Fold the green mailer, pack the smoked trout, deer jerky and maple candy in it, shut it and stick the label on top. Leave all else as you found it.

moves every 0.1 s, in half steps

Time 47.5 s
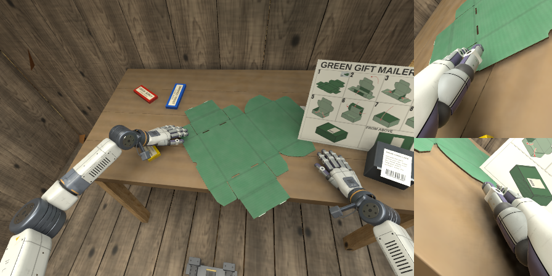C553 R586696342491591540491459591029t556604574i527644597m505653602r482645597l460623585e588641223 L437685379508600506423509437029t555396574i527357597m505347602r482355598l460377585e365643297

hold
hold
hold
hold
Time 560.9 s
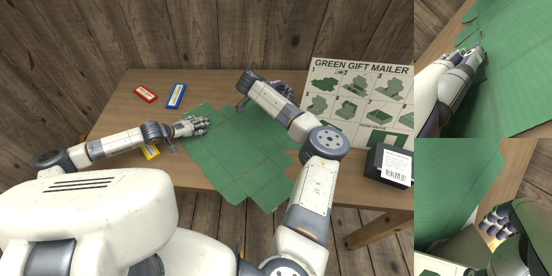C553 R560659406583545466513542590057t515511624i521583626m504583625r488583621l472585609e557624330 L461691397519597516424525440028t555396574i528358598m505349602r483356599l460378585e358643340

L501444498i500502502m500504504r500501500
L501462498i499499499m499500502r500499498
Li499498498m499498500
hold
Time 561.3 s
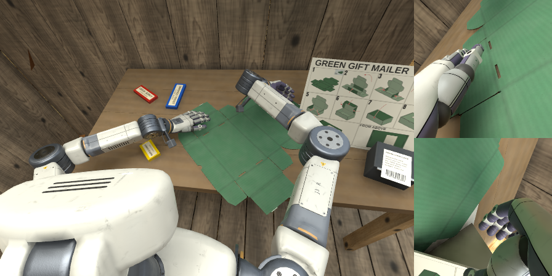C553 R560659406583545466513542590057t515511624i521583626m504583625r488583621l472585609e557624330 L461685397518597515424524440028t555396574i527357597m505350604r483356598l460378585e358639341

Li500499499m500497498
hold
Lm500498498
hold
hold
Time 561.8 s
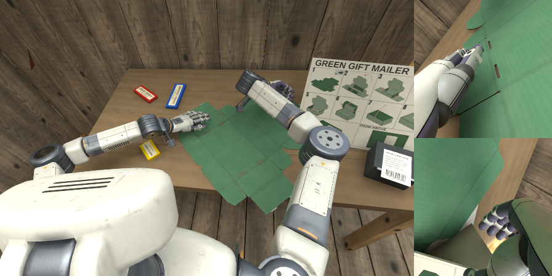C553 R560659406583545466513542590057t515511624i521583626m504583625r488583621l472585609e557624330 L461685397518597515424524440030t555396574i527356597m505347602r483356597l460378585e358639341

hold
hold
hold
hold
hold
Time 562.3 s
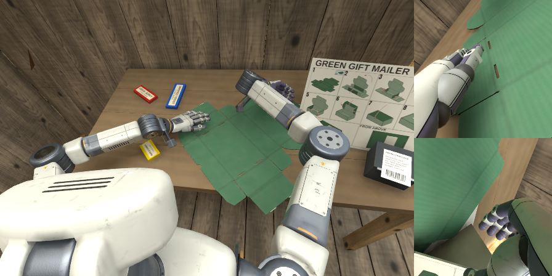C553 R560659406583545466513542590057t515511624i521583626m504583625r488583621l472585609e557624330 L461685397519597515424524440030t555396574i527356597m505346602r483356597l460378585e358639341

hold
hold
hold
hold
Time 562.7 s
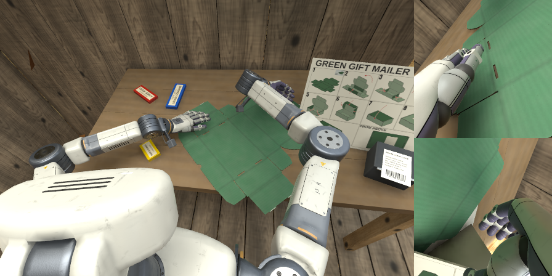C553 R560659406583545466513542590057t515511624i521583626m504583625r488583621l472585609e557624330 L461685397519597515424524440030t555396574i527356597m505346602r483356597l460378585e358639341

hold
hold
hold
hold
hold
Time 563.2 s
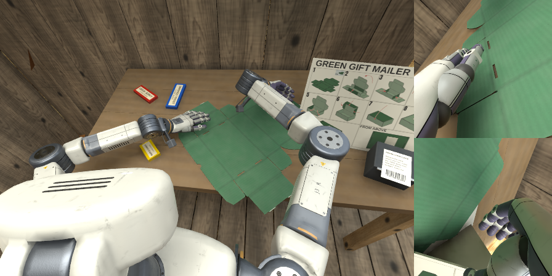C553 R560659406583545466513542590057t515511624i521583626m504583625r488583621l472585609e557624330 L461685397519597515424524440030t555396574i527356597m505346602r483356597l460378585e358639341

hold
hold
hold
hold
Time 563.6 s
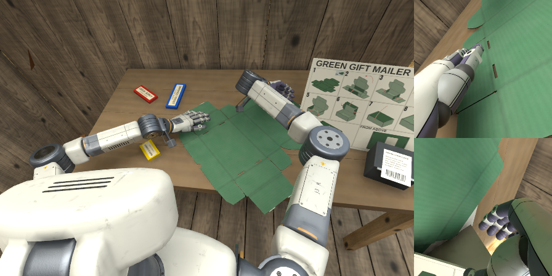C553 R560659406583545466513542590057t515511624i521583626m504583625r488583621l472585609e557624330 L461685397519597515424524440030t555396574i527356597m505346602r483356597l460378585e358639341

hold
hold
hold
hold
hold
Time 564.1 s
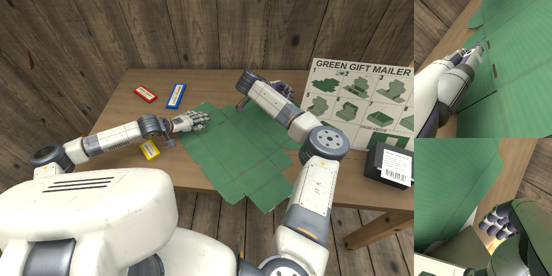C553 R560659406583545466513542590057t515511624i521583626m504583625r488583621l472585609e557624330 L461685397519597515424524440030t555396574i527356597m505346602r483356597l460378585e358639341

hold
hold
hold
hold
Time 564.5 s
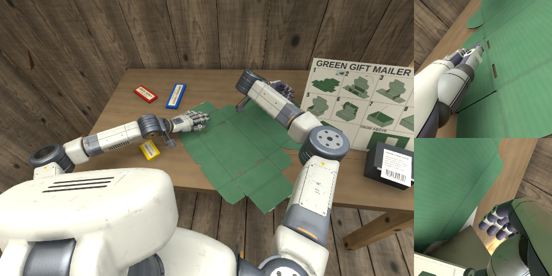C553 R560659406583545466513542590057t515511624i521583626m504583625r488583621l472585609e557624330 L461685397519597515424524440030t555396574i527356597m505346602r483356597l460378585e358639341

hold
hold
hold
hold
